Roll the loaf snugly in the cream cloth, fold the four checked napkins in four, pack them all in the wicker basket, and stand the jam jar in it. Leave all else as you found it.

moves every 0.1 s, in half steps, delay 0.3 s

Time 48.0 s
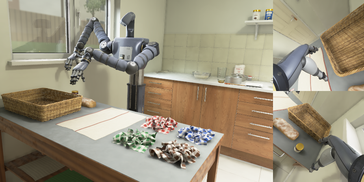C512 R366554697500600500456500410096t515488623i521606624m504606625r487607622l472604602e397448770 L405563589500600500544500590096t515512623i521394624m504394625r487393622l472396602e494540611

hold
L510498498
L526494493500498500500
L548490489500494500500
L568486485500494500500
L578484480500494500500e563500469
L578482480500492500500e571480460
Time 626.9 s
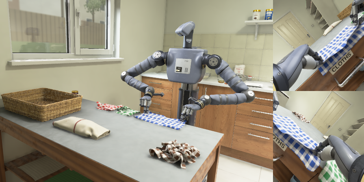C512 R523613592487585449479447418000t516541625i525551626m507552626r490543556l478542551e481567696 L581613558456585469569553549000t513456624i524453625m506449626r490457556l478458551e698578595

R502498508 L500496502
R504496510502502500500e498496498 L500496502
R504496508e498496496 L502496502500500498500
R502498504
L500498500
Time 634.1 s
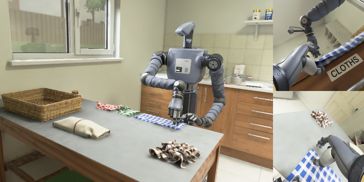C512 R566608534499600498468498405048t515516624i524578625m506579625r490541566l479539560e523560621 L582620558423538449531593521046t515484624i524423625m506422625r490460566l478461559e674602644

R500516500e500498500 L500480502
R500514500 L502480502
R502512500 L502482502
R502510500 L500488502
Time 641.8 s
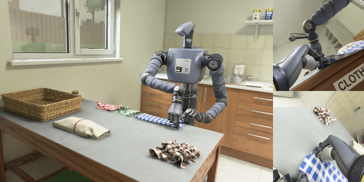C512 R566615534500600499468499405000t515540623i523546624m506547624r490540565l479539559e524560621 L579611554423537449531593521000t515461625i523449626m507450627r490457556l478458551e675602641

Rr500500497l500500498
R498500502l500500498 L498498502498502498500
R496494502498500498500r500501497l500501498 L498494504496502494500
R494486504498502496500l500501498 L498488508494500490500
R494478506498502496500r500501498 L496484512492500486500
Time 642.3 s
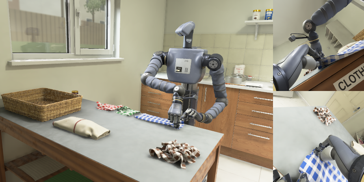C512 R566616534499600499468499405000t515544623i524546624m506545623r490540560l479539555e524560621 L579611554423538449531593521000t515461625i523449626m507450627r490457556l478458551e675602641

R490474508498502496500r500501498l500501499 L492480516488500484500
R488472508496502494500l500501499 L490478516486500482500
R484472512496502492500r499501499l500501499 L488478518486500480500
R480472516496502492500r499501499 L484478522486500478500
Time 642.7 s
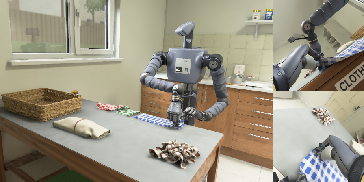C512 R566613535502600498467499405000t515544623i524546624m506545623r490541557l479540552e521559622 L579609556425540448538591517000t514461625i523449626m507450627r490457556l478458551e678601640

R478472518496502492500 L480476522485500476500
R478472518496502492500t504527486i495490495m499491494r500501500 L480474522483500476500
R482478516498500492500t503523489i496492496m499492495r500501499l500501499 L484478518486502480500
R488484512498500494500t502516492i497496498m499496497r500501498l500501498 L488484514490502486500
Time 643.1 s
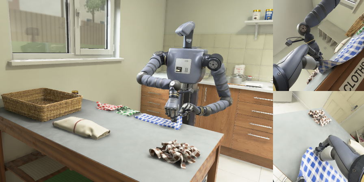C512 R562607537507600495466497406000t515544623i524546624m506545623r490542556l478542551e515559625 L577605560431545443551586507000t514461625i523449626m507450627r490457556l478458551e683599638

R492490506t501509495i498499499m499498499 L494492508494500492500
Rt501502498i500500499m500501501r500501498l500501498
Rt500496501i500502501m500503502r500501500l501500500
Rr500499503l501499503
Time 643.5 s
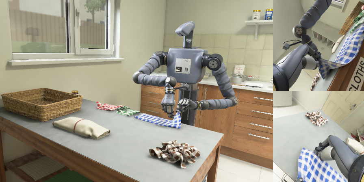C512 R559602541512599492465497406000t515545623i524547625m505546623r490543555l478543550e508559629 L573600563438549438563578498000t514461625i523449626m507450627r490457556l478458551e688596630

Rt500498500r500498504l501498504
Rr500498504l501498504
R502500500502496500500t499496500i500503500m500504501r500499503l501499503
R504498498502488500500t499486502i501512502m500514502r500499504l501499504e496488496
